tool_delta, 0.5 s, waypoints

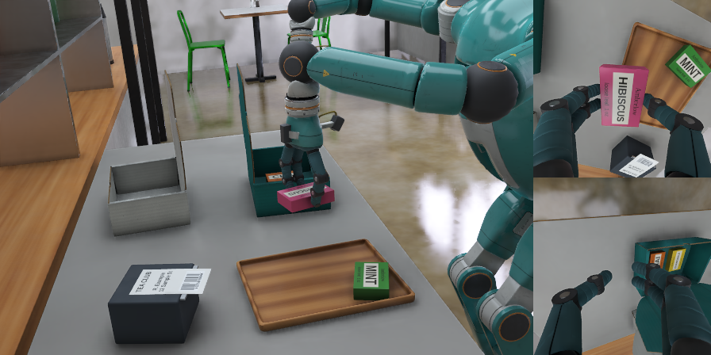R 66 377 1570, -6 96 -28, 12 -27 -95, 27, tips 0 -23 146, 12 21 147, -12 21 147. L 39 416 1014, -2 100 0, 44 1 -90, 52, tips 0 35 145, 12 -34 146, -12 -35 146. Base. Camera 550, -3 35 94, 100 8 0

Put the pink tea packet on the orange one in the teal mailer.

R500500500500500500499t500500500i500500500m500499499 L570318501501501521486t500491498i500507499m500507499 B500500500
